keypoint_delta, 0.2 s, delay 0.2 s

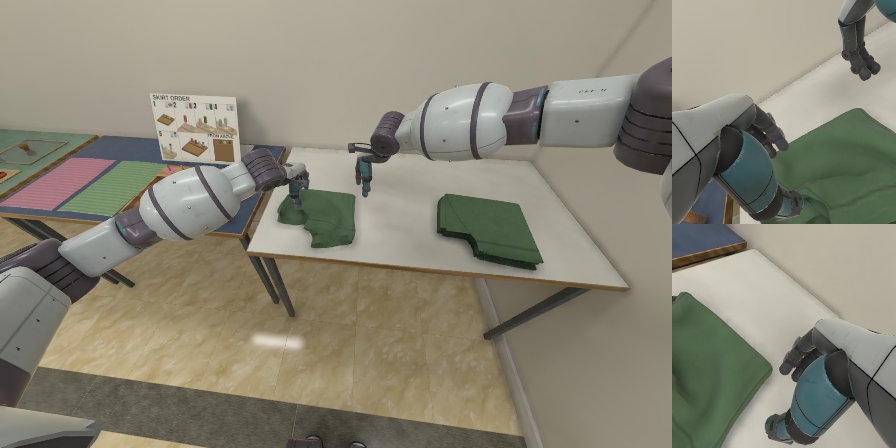R 98 525 634, -4 99 -16, -10 16 98, 60, tips 21 18 153, 30 98 154, 6 99 155. L -123 531 598, 8 99 15, -15 16 -98, 60, tips 21 -18 153, 30 -98 155, 5 -98 155. Base. Camera 662, 0 76 65, 100 0 0

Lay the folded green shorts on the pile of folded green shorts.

R485520540488502499498501509t500500500i500500500m500500500 L492516581497492471497514464t500500500i500500500
